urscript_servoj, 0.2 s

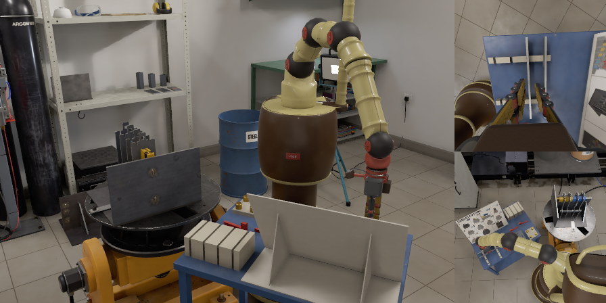R joints -25 48 31 62 0 38 -51, 657 297 730, 1 0 -100, 97 -23 1, 22. Torso joints 225. Base. Camera 1953 131 1439, -91 -22 -34, -23 97 -1
servoj([-0.4419, 0.8416, 0.5342, 1.0871, -0.0026, 0.6668, -0.8914])
rq_move(213)
set_torso([0.225])
set_base([0.000, 0.000, 0.0000])

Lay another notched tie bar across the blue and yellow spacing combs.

servoj([-0.4443, 0.8514, 0.5370, 1.0834, -0.0026, 0.6579, -0.8890])
set_base([0.000, 0.000, -0.0002])
